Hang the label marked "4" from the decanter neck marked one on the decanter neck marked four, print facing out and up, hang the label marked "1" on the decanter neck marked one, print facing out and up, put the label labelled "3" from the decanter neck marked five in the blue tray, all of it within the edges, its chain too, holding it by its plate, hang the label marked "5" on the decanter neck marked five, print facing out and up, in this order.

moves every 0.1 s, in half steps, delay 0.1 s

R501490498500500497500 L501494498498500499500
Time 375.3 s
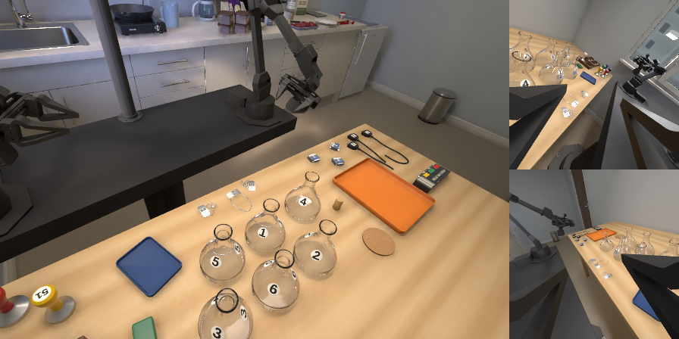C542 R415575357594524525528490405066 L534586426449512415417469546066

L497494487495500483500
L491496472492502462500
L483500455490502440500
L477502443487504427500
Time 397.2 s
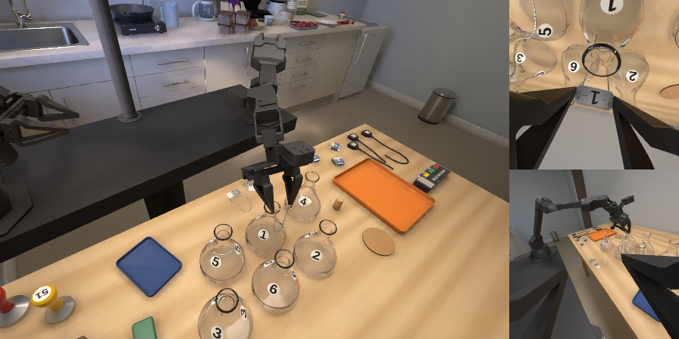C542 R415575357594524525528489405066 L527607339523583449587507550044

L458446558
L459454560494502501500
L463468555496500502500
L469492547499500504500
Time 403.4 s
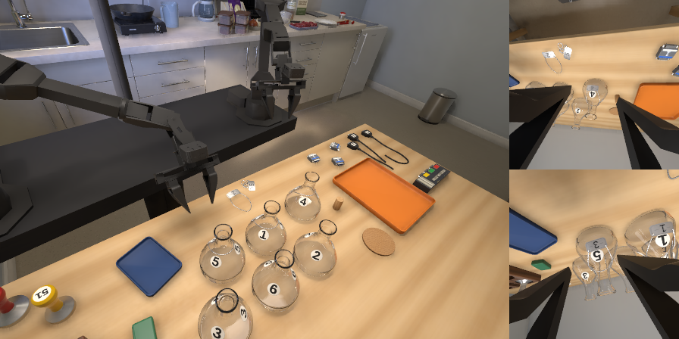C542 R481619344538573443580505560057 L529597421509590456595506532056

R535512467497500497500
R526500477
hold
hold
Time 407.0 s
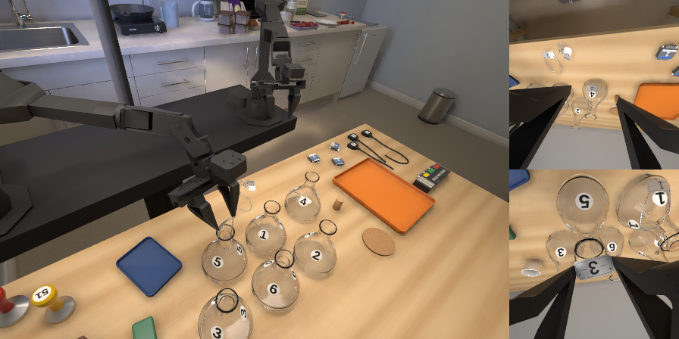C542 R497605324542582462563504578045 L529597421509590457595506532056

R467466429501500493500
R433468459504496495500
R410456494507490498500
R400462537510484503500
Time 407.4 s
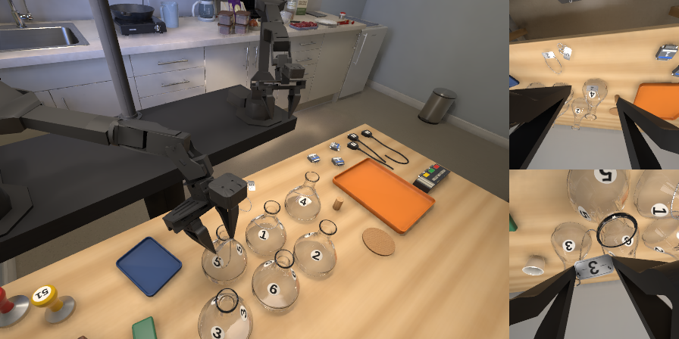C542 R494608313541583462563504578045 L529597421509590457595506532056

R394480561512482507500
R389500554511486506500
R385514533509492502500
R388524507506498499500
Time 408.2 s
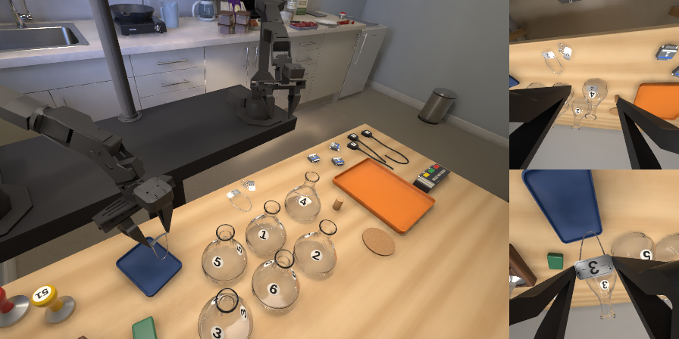C542 R460618320534590474556503583045 L529597421509590457595506532056

hold
R497478497
hold
hold
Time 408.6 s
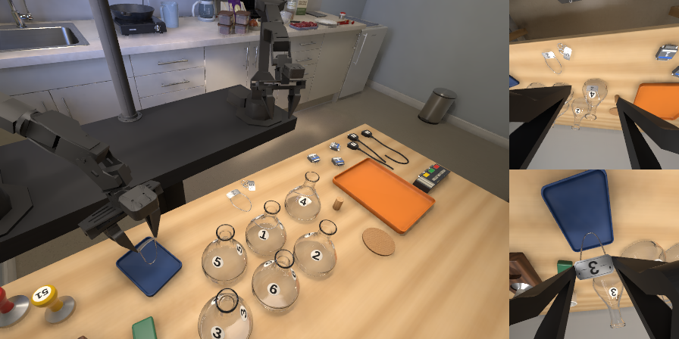C542 R455621319533591474556503583045 L529597421509590457595506532056

hold
hold
hold
hold
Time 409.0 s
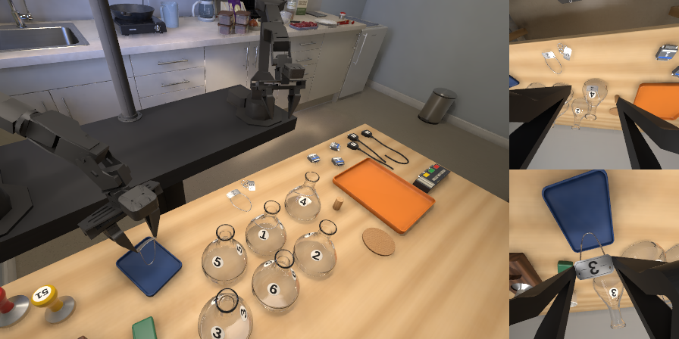C542 R455621319533591474556503583045 L529597421509590457595506532056

hold
hold
hold
hold
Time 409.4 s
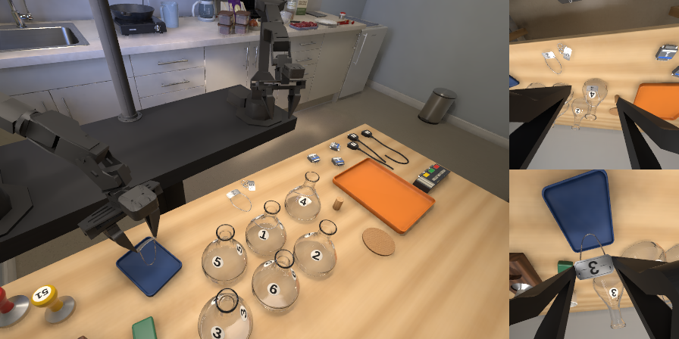C542 R455621319533591474556503583045 L529597421509590457595506532056

hold
hold
hold
R504480498
R500508497501498498500
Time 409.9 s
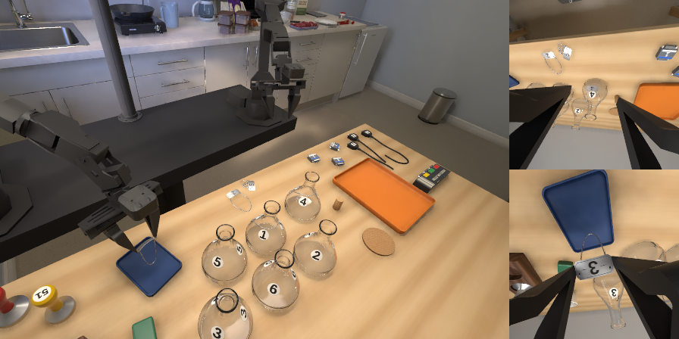C542 R455621319533591474556503583045 L529597421509590457595506532056

R496540499505498504500
R487564503508498509500
R480578509510500510500
R475574518510500510500
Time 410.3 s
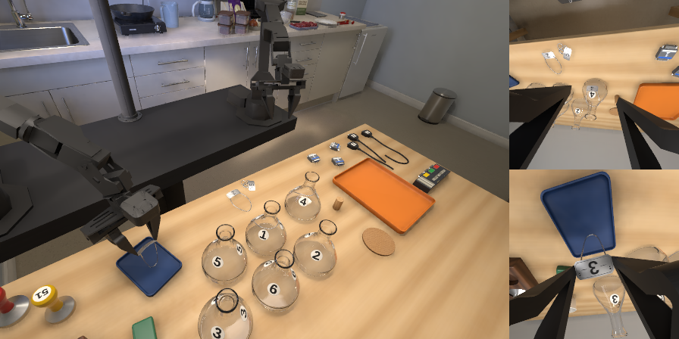C542 R454626319531592477554503584045 L529597421509590457595506532056

R474568523508500509500
R477556522507500508500
R482546519
R487538516502498501500
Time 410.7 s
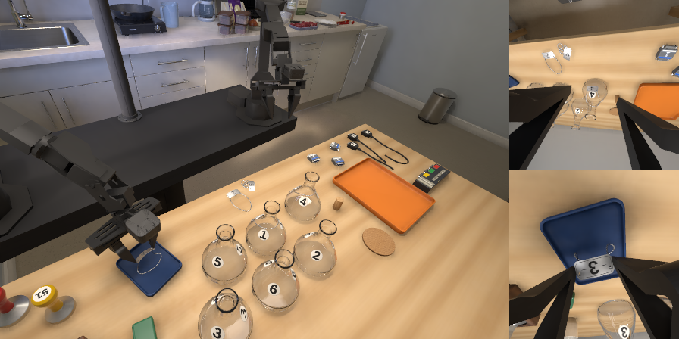C542 R449638322525595481554503584045 L529597421509590457595506532056

R492532509
R498522506
R499510504
hold
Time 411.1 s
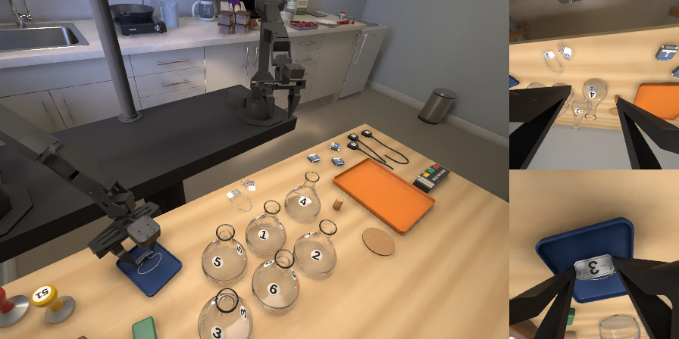C542 R447644324524595482554503584045 L529597421509590457595506532056

hold
R502498504501498498512
hold
hold
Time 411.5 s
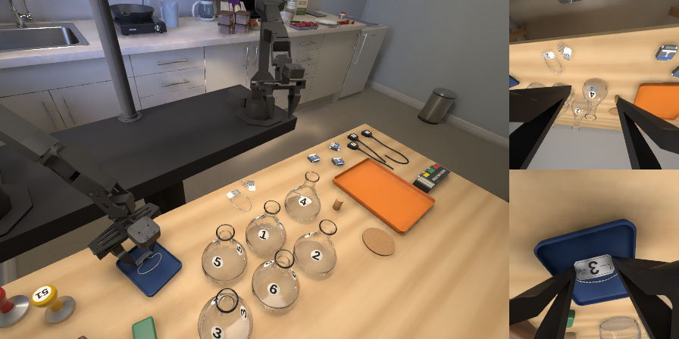C542 R447645324524595482554502584055 L529597421509590457595506532056

R502496501
R502492501
R498470506500500497500
R492444509
R487418516
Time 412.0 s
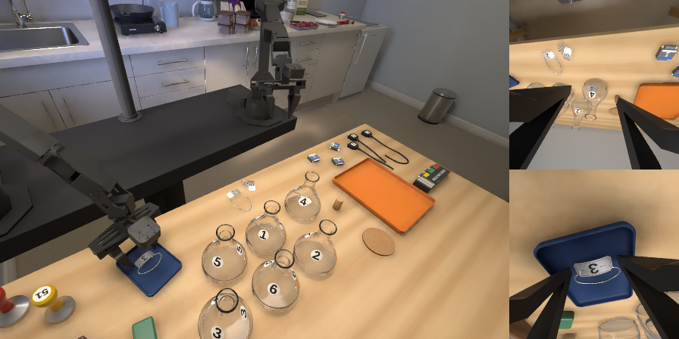C542 R447645324524596482554502584057 L529597421509590457595506532056

R488402518
R488406518
R491416514499500494500
R497436510
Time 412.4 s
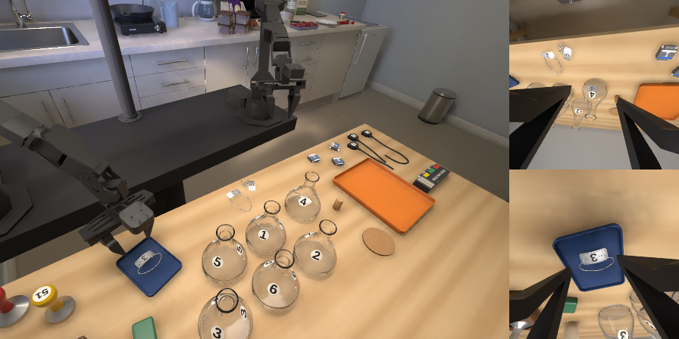C542 R444634326523596482554503584057 L529597421509590457595506532056

hold
hold
hold
R526482519495474496500
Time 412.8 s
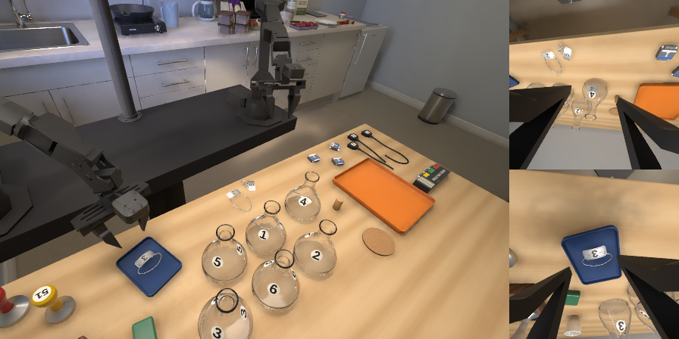C542 R442630327522596482554503584057 L529597421509590457595506532056

R541488536490448500500
R554492554486424501500
R558496562484416500500
R558492562483412499500
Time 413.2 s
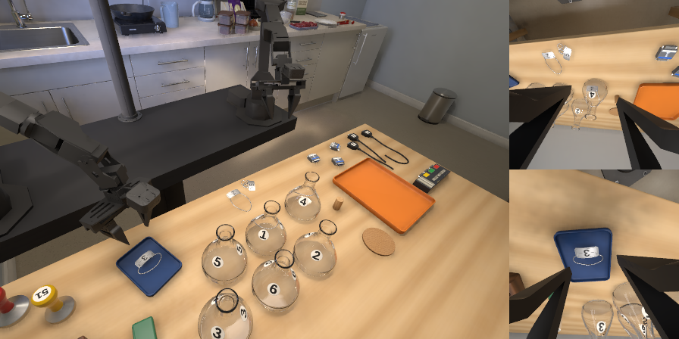C542 R446630331524596483533508594057 L529597421509590457595506532056

R557490559481412498500
R559488561480414496500
R560488562480414496500
R562488563477414497500
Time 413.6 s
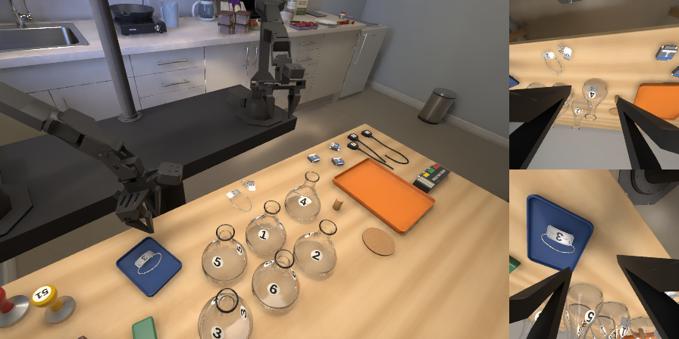C542 R453631340529595487482519596057 L529597421509590457595506532056

R562488563475414495500
R560488562474414494500
R562486560474414494500
R563486559472414493500
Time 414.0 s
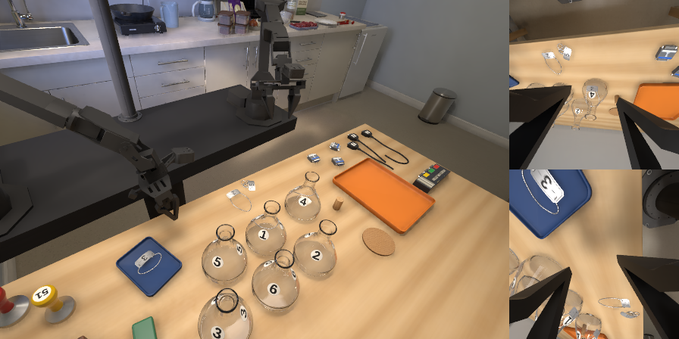C542 R461631350534593490438531572057 L529597421509590457595506532056

R565484560472416490500
R563484562472416490500
R563482562469416490500
R562480563468416489500
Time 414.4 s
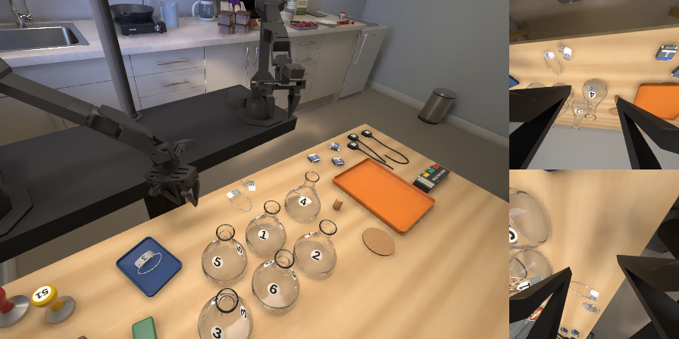C542 R469631358539592493412540527057 L529597421509590457595506532056

R562480563468416489500
R562480566466418488500
R562482566466418488500
R559482566464420487500
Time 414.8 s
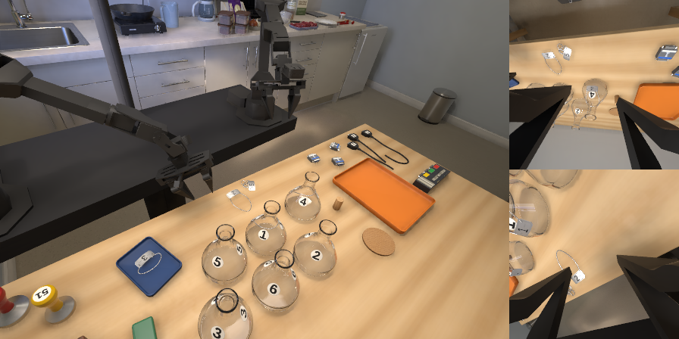C542 R477631368544590496413542474057 L529597421509590457595506532056

R558480565463418488500
R558478565462420487500
R561478565462420487500
R559478566460422486500
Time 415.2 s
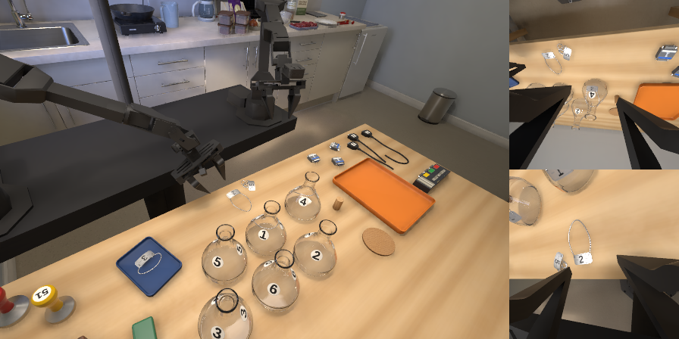C542 R485631377549587499438534429057 L529597421509590457595506532056

R558480565459422484500
R556480561459424484500
R554482557459426484500
R554488551467440486500
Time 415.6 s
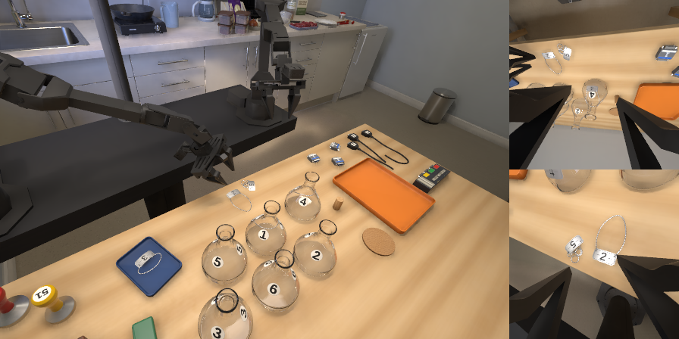C542 R493632387553585502480515403057 L529597421509590457595506532056

R552496544477456487500
R549506532489476491500
R545510521
R534504509
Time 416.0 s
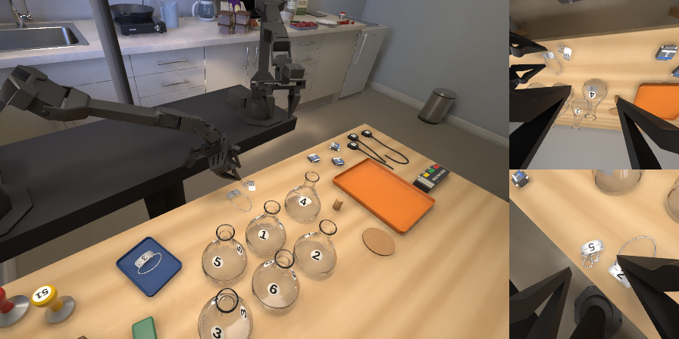C542 R501634393556583504509499400057 L529597421509590457595506532056

hold
hold
hold
R523490498
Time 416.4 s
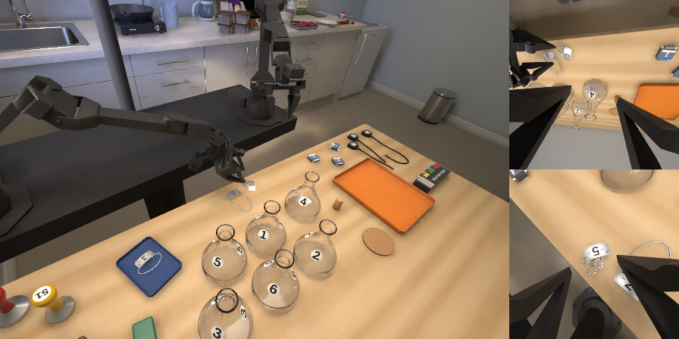C542 R503638395556583505511498401057 L529597421509590457595506532056

R534504496
R539514496502502494500
R541514494
R537510496
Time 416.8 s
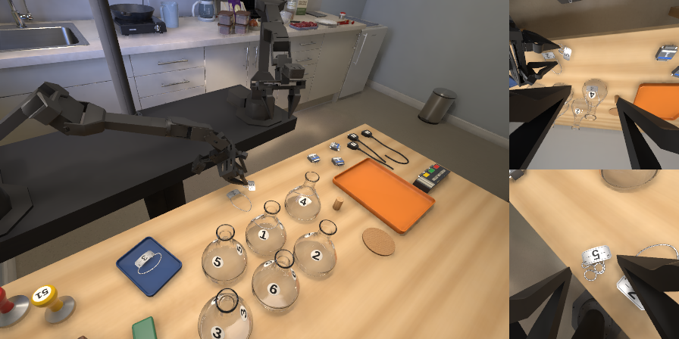C542 R506641394556583505511498401057 L529597421509590457595506532056

R532506498
R526502500501502496500
R518498500501502498496
R513492500
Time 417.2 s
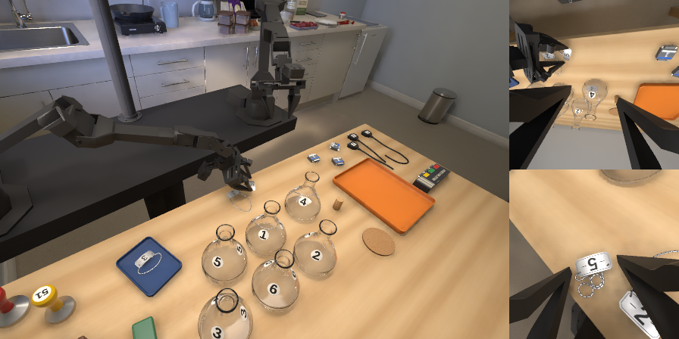C542 R510647394557582504510498401057 L529597421509590457595506532056

R510490500503500497496
hold
R507490501501500496496
R507490501
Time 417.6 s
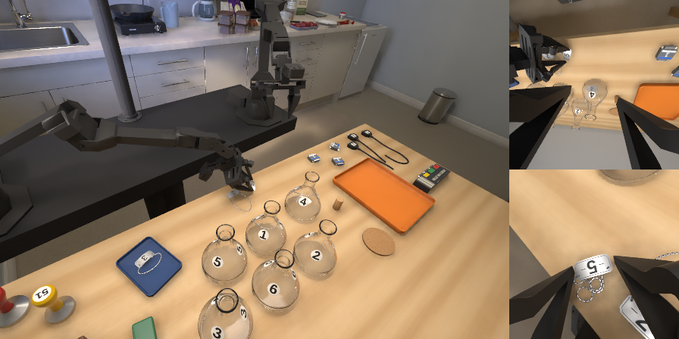C542 R511647394556583504509498400049 L529597421509590457595506532056

R506490502501500498496
hold
R503490503501500498496
hold
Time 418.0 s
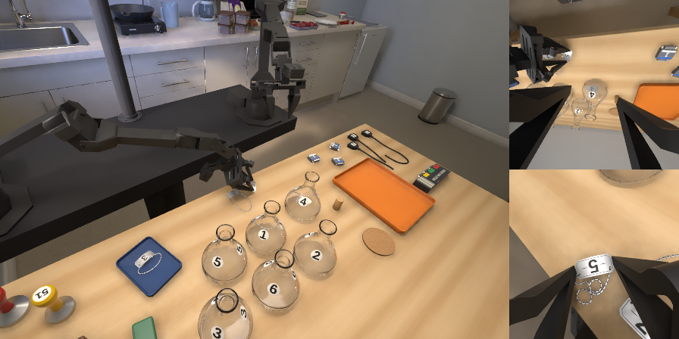C542 R511647393557582504510498400045 L529597421509590457595506532056

hold
R507440503504500495505
R511394506505500491500
R509356502
R511324496507504488500
R505332484514520489500
